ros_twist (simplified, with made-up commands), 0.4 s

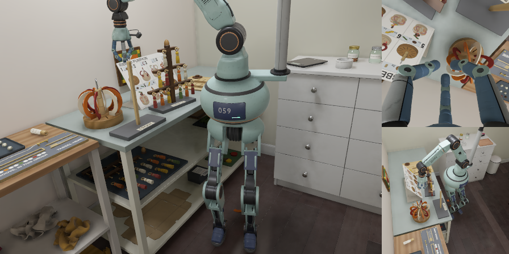R -11 -533 1059, -4 -8 -100, 91 -42 0, 22, tips 0 -20 146, 16 9 147, -16 10 146. Base. Camera 1246 207 1283, -87 -29 -40, -29 96 -7

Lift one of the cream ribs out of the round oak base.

twist: {linear: {x: 0.211, y: -0.052, z: -0.102}, angular: {x: -0.11, y: 0.13, z: 0.42}}
gripper: {position: 0.022}
thumb: {thumb_x: 0.000, thumb_y: 0.000, thumb_z: 0.000}
index: {index_x: 0.000, index_y: 0.000, index_z: 0.000}
middle: {middle_x: 0.000, middle_y: 0.000, middle_z: 0.000}
cmd_vel: {linear: {x: 0.000, y: 0.000}, angular: {z: 0.000}}
